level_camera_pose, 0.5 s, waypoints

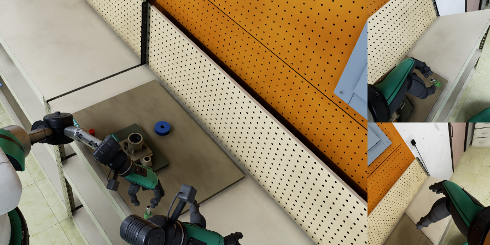R 136 827 471, 29 56 78, 82 28 -51, 96, tips 15 -12 123, 21 106 124, 4 106 125, -13 107 122, -28 104 102. L -19 1139 701, 1 99 -15, -100 0 -8, 31, tips 15 -24 124, 23 -70 126, 6 -70 125, -10 -40 66, -21 -39 59. Base. Camera 1261, 6 74 67, 100 -8 0
R534707368529556578582528449096t500500500i500500500m500500500r500500500l500500500 L495785425501599485400500492031t500500500i500500500m500500500r500500500l500500500 B500500500

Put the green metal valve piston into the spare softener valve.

L496786425502599484400500492032t500501500i500501499
